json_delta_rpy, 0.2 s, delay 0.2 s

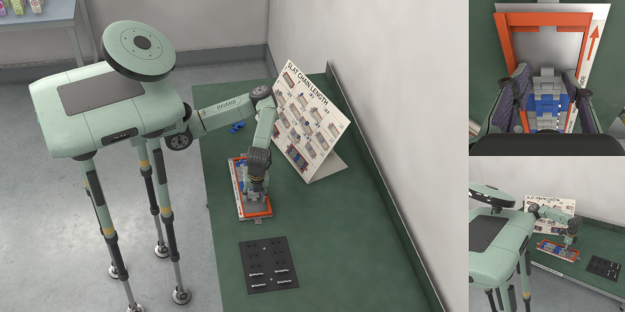R 383 -360 913, 4 14 -99, -95 30 0, 50. Base. Camera -173 -1364 2349, 29 62 -73, 90 -43 -1

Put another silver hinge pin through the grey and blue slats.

{"arm": {"position": {"x": -4.3, "y": -13.8, "z": 11.7}, "rotation": {"roll": -1.1, "pitch": 0.1, "yaw": 4.5}, "grip": 0.17}}
